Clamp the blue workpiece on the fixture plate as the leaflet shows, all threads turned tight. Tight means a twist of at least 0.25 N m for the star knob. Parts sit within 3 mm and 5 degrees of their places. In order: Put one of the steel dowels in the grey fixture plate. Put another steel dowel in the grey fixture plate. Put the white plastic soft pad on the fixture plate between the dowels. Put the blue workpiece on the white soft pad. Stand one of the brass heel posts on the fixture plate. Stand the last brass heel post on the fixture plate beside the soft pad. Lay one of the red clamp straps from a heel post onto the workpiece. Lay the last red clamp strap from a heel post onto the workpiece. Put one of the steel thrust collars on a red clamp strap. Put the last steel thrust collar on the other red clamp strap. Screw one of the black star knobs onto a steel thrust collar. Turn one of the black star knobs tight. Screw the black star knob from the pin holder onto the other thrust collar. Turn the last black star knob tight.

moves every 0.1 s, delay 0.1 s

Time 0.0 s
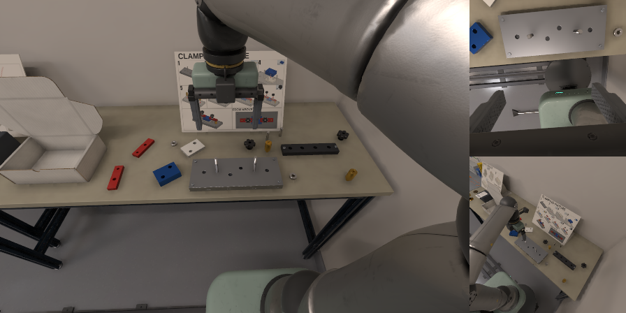C548 R494568332500600500600500504110e537517253

hold
R503502503
R507506509500501500492
R514513519500502500500
R521519528500503500485
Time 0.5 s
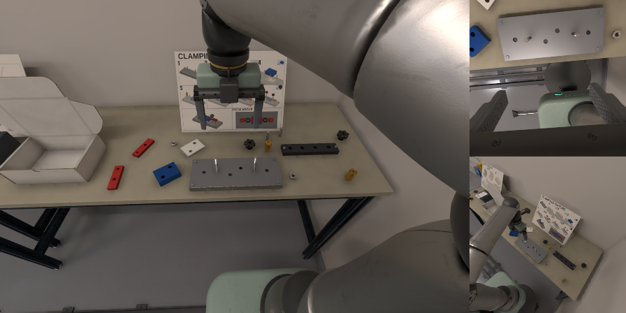C548 R496570335500600500600500503102e537517254

R526523534500504500500
R528525536500504500492
R528525536500504500500
R528525536501504500487
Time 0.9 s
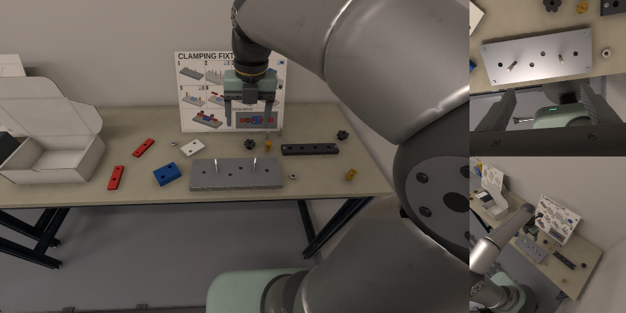C548 R506579348500600499600500498081e534517262

R528525537501505500500
R528525537500505500492
R528525537500504499500
R528525536501504499488
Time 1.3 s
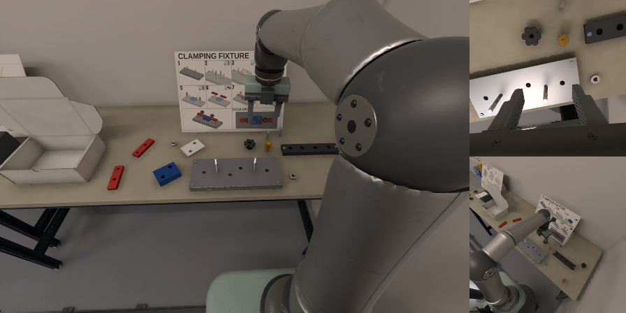C548 R519590364500600499600500491060e530519275

R528525537501504500500
R528525536501504500492
R528526536500504500500
R528526536500504500495
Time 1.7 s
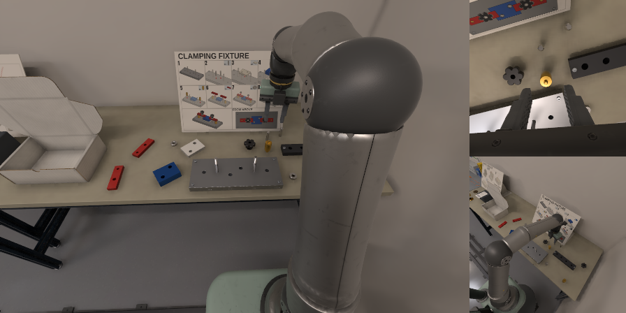C548 R531601380500600499599500485040e528524292

R526527534501504500500
R522526529501504500500
R515522520
R507518510
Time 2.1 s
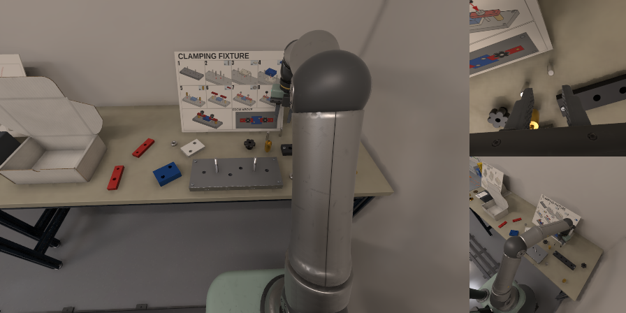C548 R543614396500600499598500478035e529533308

R501510502501501500500
R500504500
R500501500
hold
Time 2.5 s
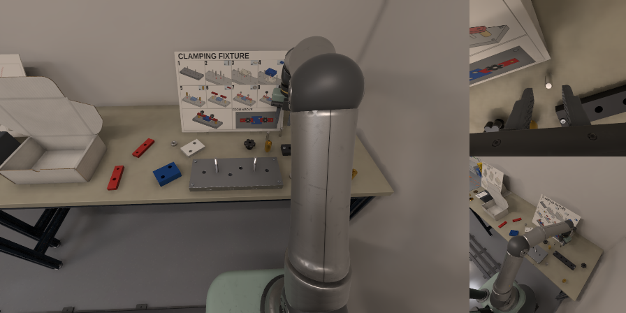C548 R544618397500600500597500477035e530535312

R500500500500500500492
R500503500
R500508500500500500496
R501516499
